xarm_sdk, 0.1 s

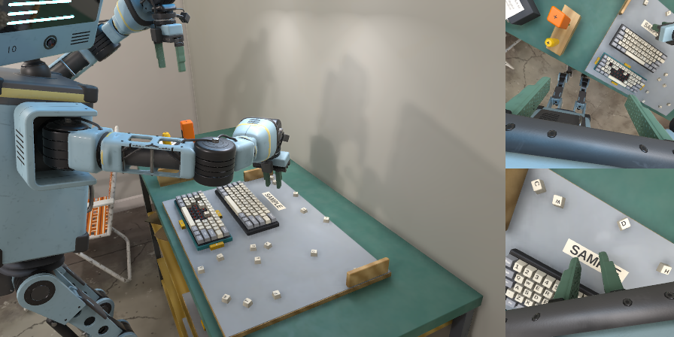R 598 -331 932, 18 11 -98, 43 -90 -2, 28. L 426 -70 1317, 0 0 -100, 0 -100 0, 110. Base. Camera -163 -1144 1516, 58 70 -43, 75 -66 -5
right.set_servo_cartesian([597.6, -330.8, 932.2, -178.6, -12.1, 24.9])
right.set_gripper_position(214)
left.set_servo_cartesian([425.8, -70.1, 1317.1, 179.9, -0.1, 0.2])
left.set_gripper_position(850)
base.move(0.0, 0.0, 0.0)

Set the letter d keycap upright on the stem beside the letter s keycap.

right.set_servo_cartesian([638.0, -352.7, 924.4, -179.5, -12.8, 33.2])
left.set_servo_cartesian([426.3, -70.0, 1315.9, 179.8, 0.0, 0.2])
